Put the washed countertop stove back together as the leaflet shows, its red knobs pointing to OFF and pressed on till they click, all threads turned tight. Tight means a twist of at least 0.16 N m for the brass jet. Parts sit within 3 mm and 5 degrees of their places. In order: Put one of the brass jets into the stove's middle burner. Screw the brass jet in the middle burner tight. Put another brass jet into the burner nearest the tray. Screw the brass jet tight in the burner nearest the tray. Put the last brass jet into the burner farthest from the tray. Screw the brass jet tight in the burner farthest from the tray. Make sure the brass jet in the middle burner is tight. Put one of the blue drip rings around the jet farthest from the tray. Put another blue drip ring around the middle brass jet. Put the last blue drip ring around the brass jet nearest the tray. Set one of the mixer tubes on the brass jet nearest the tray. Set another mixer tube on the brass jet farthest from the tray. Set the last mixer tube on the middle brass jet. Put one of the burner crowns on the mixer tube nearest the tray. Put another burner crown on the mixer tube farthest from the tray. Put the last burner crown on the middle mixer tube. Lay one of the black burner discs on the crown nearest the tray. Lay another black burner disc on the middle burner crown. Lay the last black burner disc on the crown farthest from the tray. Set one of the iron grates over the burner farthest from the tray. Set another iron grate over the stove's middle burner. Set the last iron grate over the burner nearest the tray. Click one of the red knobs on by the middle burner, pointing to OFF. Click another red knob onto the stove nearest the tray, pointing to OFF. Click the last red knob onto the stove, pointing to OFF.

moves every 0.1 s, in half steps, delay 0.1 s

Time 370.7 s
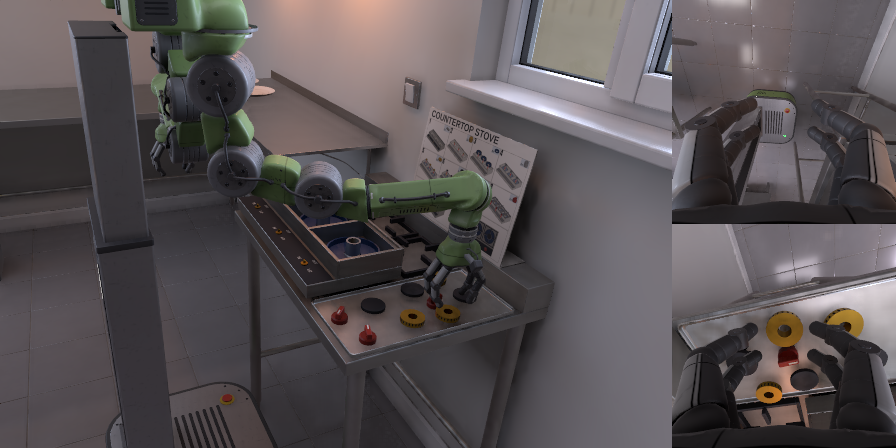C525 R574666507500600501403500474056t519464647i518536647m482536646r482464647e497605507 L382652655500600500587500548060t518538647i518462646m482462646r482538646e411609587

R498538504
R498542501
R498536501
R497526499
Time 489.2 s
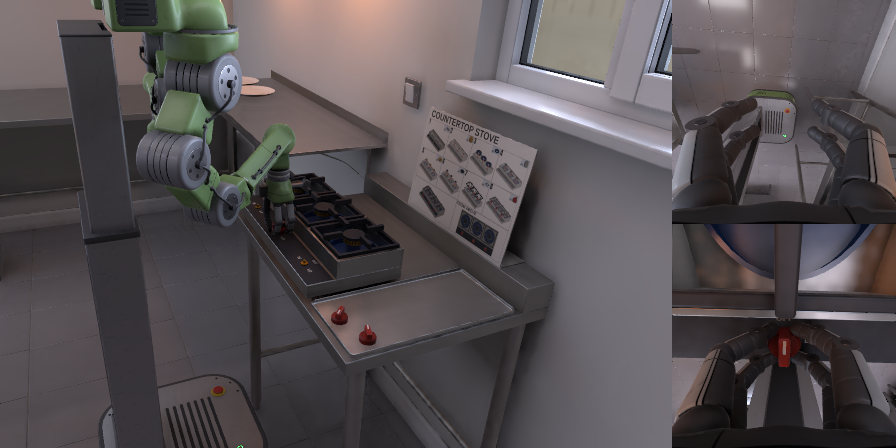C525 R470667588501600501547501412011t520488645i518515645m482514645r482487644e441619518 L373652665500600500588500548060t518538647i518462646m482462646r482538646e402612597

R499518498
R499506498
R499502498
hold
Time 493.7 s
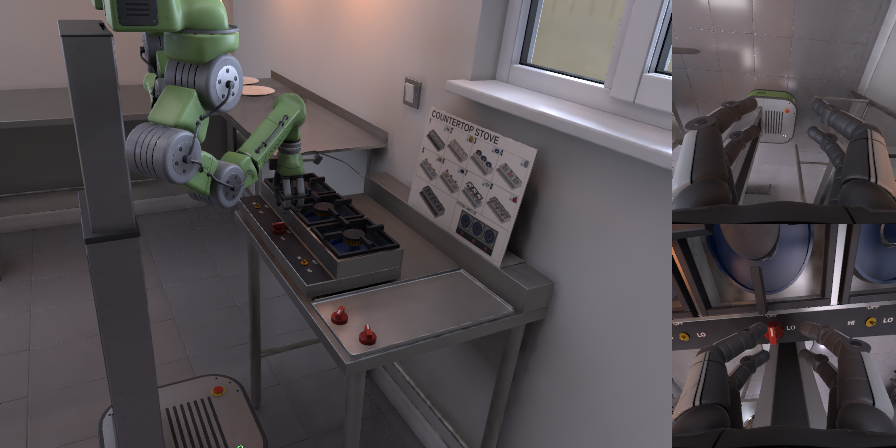C525 R481644583500600501530501405036t519474647i518526647m482526647r482474647e443607521 L373652665500600500588500548060t518538647i518462646m482462646r482538646e402612597

R601490449499554498500
R600498445497554499500
R598500442497554499500
R596500438499554498500
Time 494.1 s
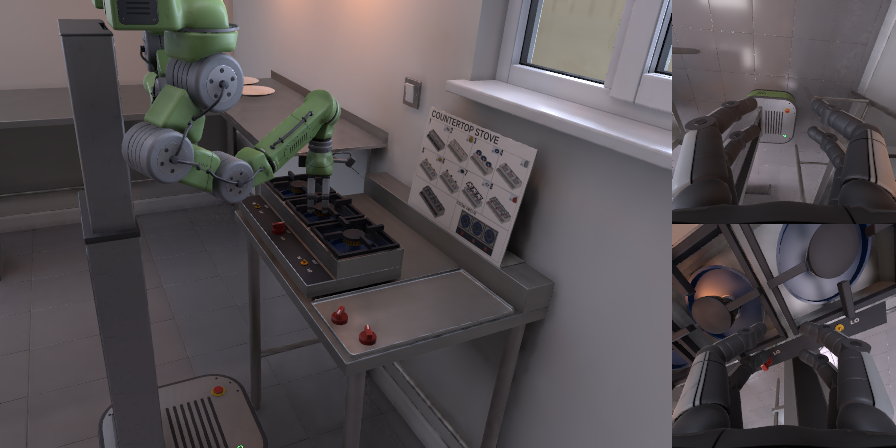C525 R501642572499600500493500400036t519474647i518526647m482526647r482474647e449606524 L373652665500600500588500548060t518538647i518462646m482462646r482538646e402612597

R595500437499554498500
R593502433499554498500
R590504430499554498500
R589508428499554498500e547498498 Le500502500
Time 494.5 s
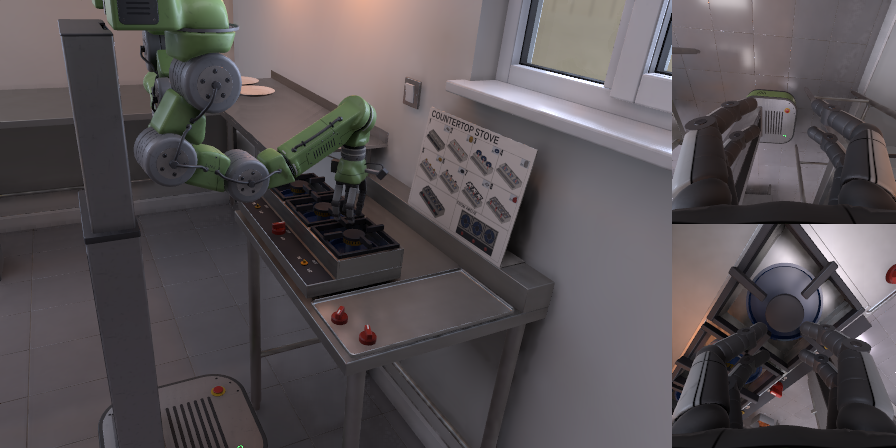C525 R521643560499600500456500410036t519474647i518526647m482526647r482474647e459606526 L373652665500600500588500548060t518538647i518462646m482462646r482538646e402612597

R587512425499554498500e547490495 Le500504500
R583520426498554497500e547498491
R579528423498552497500e550508488
R572540428501548497500
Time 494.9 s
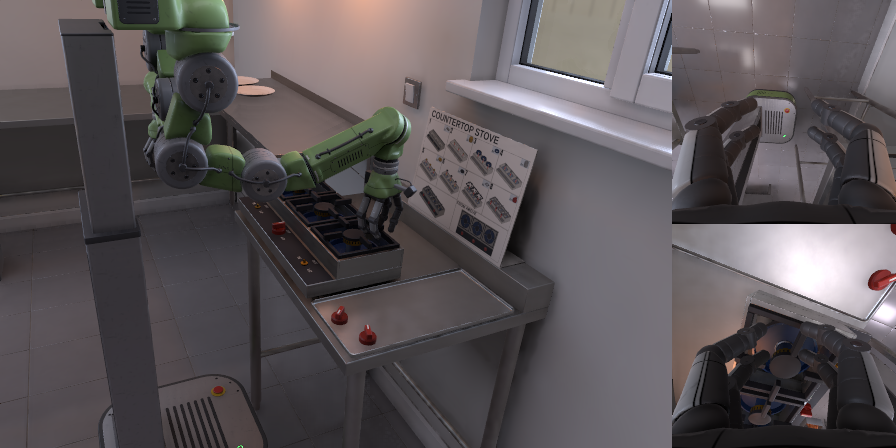C525 R538646545499600500425499434036t519474647i518526647m482526647r482474647e470605524 L373652665500600500588500548060t518538647i518462646m482462646r482538646e402613597

R565552432501546497500
R550562445499536498500
R532566462498524497500
R516556480499512496500
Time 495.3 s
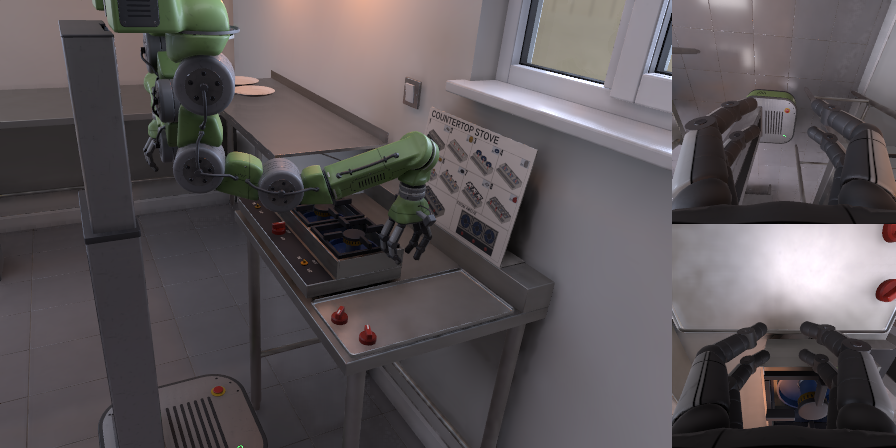C525 R551657532498600500410498457036t519474647i518526647m482526647r482474647e477611521 L374652665500600500588500548060t518538647i518462646m482462646r482538646e402613598

R506540491
R501520497501502497500
R498508501
hold
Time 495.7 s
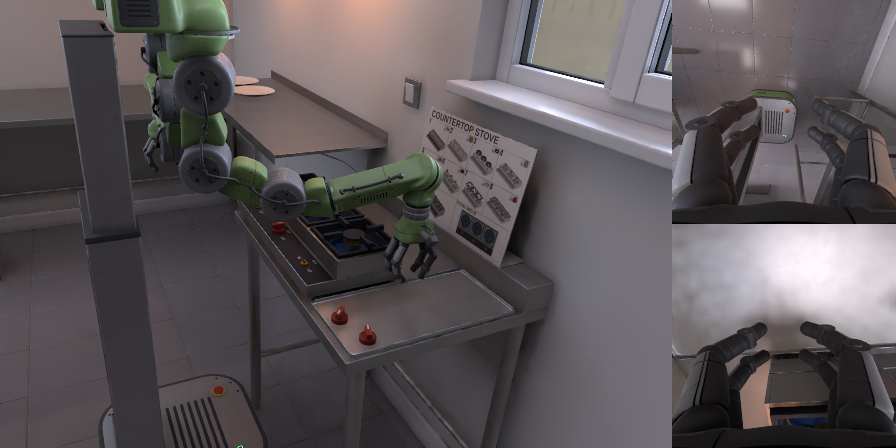C525 R552664530499600500408500461036t519474647i518526647m482526647r482474647e477614521 L373652665500600500588500548060t518538647i518462646m482462646r482538646e402613598

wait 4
R497498499
hold
R497498499
hold
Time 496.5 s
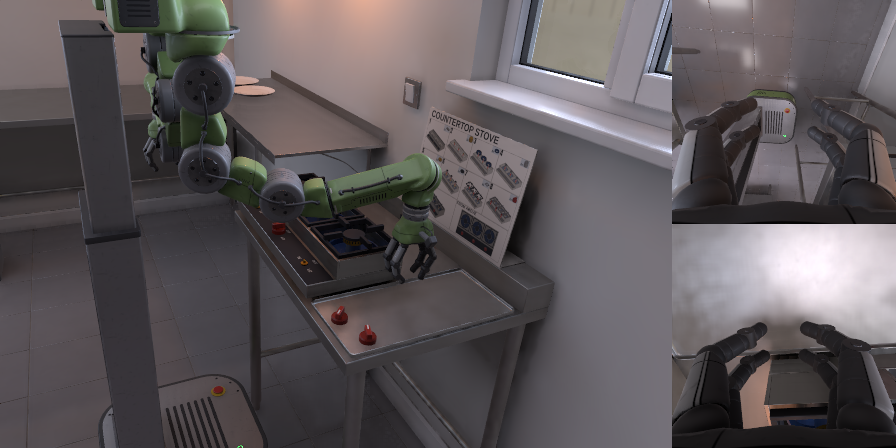C525 R552664530500600500408500461036t519474647i518526647m482526647r482474647e477614521 L373652665500600500588500548060t518538647i518462646m482462646r482538646e402613598

hold
B499500498
B496501489
B490503472
B483505454
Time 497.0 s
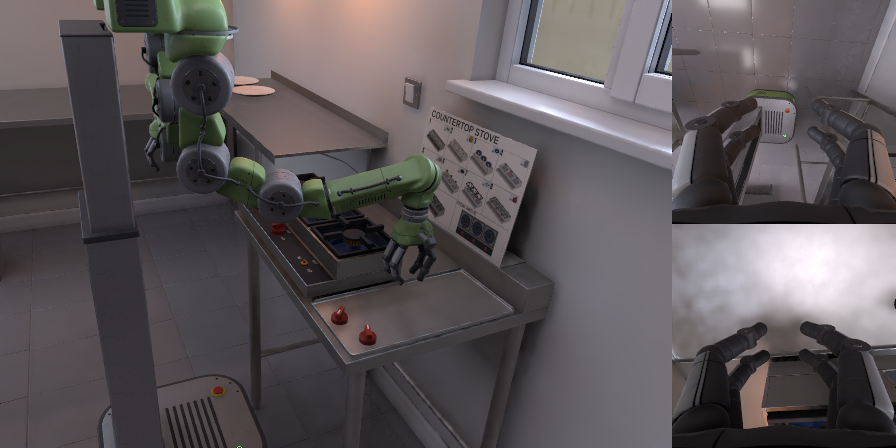C525 R549665522499600500406500466036t519474647i518526647m482526647r482474647e474614518 L377652666500600500590500543060t518538647i518462646m482462646r482538646e402613597

B477506442
B475506436
B476506436
B479506443
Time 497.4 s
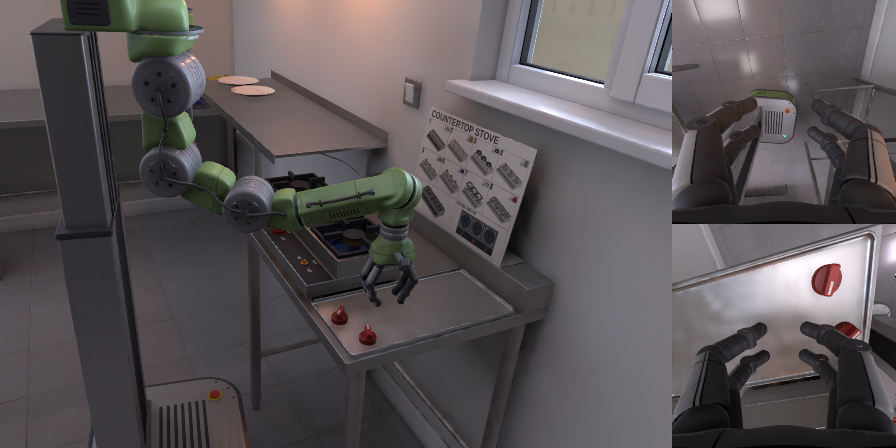C525 R532664497500600500402500481036t519474647i518526647m482526647r482474647e457614504 L385652666500600500596500528060t518538647i518462646m482462646r482538646e399613595

B484504457
B491502475
hold
hold
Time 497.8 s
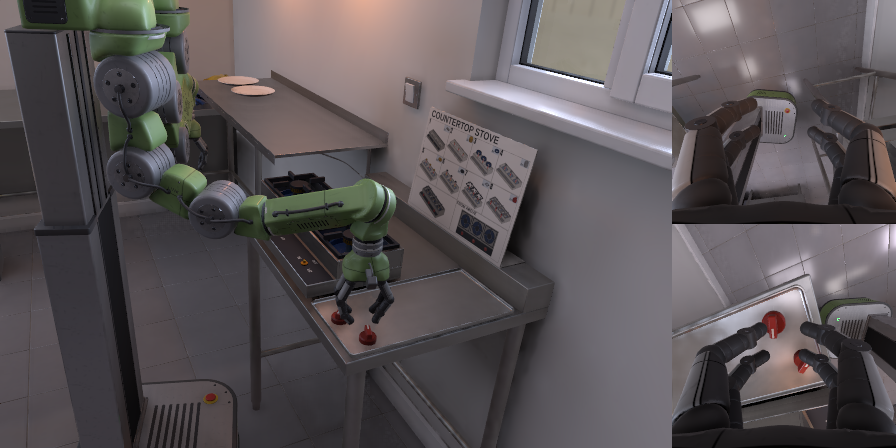C525 R522664486500600500401500490036t519474647i518526647m482526647r482474647e448614499 L390652667500600500598500520060t518538647i518462646m482462646r482538646e398613594

hold
hold
hold
hold
